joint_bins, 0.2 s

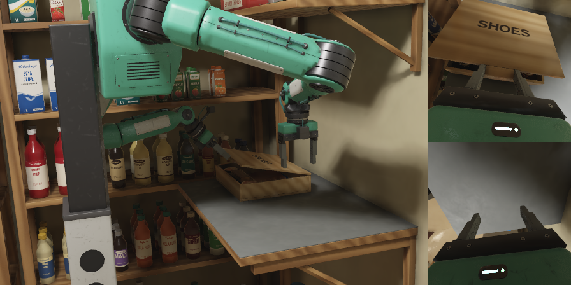R joints 69 25 -99 100 -113 76 -11, 505 -54 179, 1 0 -100, 100 1 1, 85. L joints -31 -7 16 128 18 -55 -22, 381 315 140, 69 -1 -72, -1 -100 0, 60. Torso joints 918. Base. Camera -136 -1426 560, 26 94 -20, 96 -28 -5

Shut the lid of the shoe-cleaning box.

128 128 128 128 128 128 128 197 126 129 126 115 129 141 125 117 128 128 128 128
